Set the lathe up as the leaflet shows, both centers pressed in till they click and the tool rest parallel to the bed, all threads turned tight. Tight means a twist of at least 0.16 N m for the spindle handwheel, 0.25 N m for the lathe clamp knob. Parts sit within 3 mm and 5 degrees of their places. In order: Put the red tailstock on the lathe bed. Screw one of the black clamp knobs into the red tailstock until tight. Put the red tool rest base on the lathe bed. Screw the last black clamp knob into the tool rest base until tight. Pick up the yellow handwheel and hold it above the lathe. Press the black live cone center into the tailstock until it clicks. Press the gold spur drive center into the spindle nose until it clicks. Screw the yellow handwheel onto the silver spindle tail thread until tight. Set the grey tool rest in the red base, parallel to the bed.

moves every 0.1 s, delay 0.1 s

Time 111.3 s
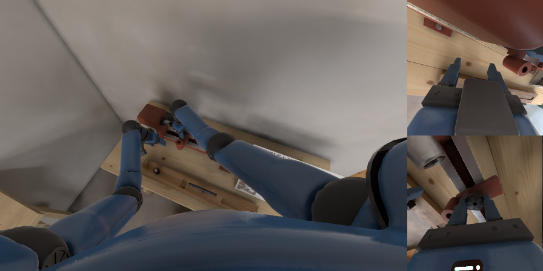C560 R473710373500600500567500574039e515624310 L438714359528595516596474487064e438647272

hold
hold
R500500500500500500512
hold
hold
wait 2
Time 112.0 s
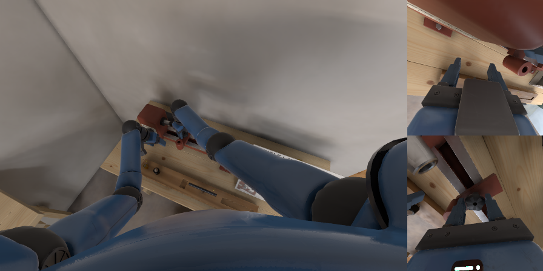C560 R473710373500600500570500572051e515624310 L438714359528595516596474487064e438647272

hold
R501499500500497500500
R501499499500479500500
R500500499500459500500
R500500500500451500500
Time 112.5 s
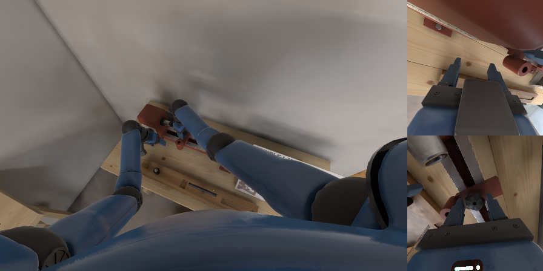C560 R473710373500600500552500585051e515624310 L438714359528595516596474487064e438647272

R500499500500450500500
R500499500500449500500
R500500500500449499500
R500500500500449499500
R500499500500449500500
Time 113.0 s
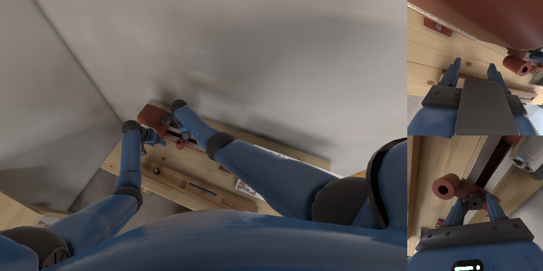C560 R473710373500600500460500592051e515624310 L438714359528595516596474487064e438647272

R500500499500449500500
R500500499500449500500
R500499500500449500500
R501500500500449500500
R500500500499449500500
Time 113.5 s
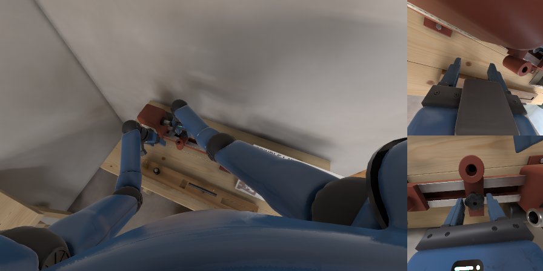C560 R473710373500600501402500519051e515624310 L438714359528595516596474487064e438647272

R500500500500449499500
R500499500500449500500
R500500499500449500500
R500499500500449500500
R500500499500449500500
